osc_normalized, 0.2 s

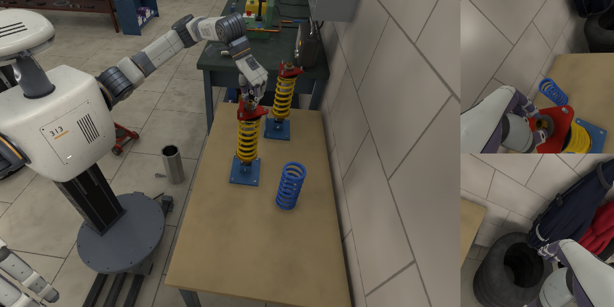R 546 -302 494, 0 0 -100, 100 0 0, 96, tips 15 -12 123, 21 106 124, 4 106 125, -13 107 122, -28 104 102. L 538 370 355, -1 0 -100, -98 21 1, 5, tips 14 -33 124, 17 -63 125, 7 -44 68, -10 -40 61, -21 -40 55. Base. Camera 838 -258 840, -35 59 -73, 86 52 0

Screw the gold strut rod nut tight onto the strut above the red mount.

[0.000, 0.000, 0.000, 0.000, 0.000, 0.000, -1.00, 0.000, 0.000, 0.000, 0.000, 0.000, 0.000, 0.000, 0.000, 0.000, 0.000, 0.000, 0.000, 0.000, 0.000, 0.000, 0.004, -0.005, 0.001, -0.011, -0.005, -0.634, 1.00, 0.004, -0.025, -0.013, 0.006, 0.030, -0.012, 0.000, 0.000, -0.013, 0.000, 0.000, -0.012, -0.003, 0.001, -0.011, 0.000, 0.000, 0.000]
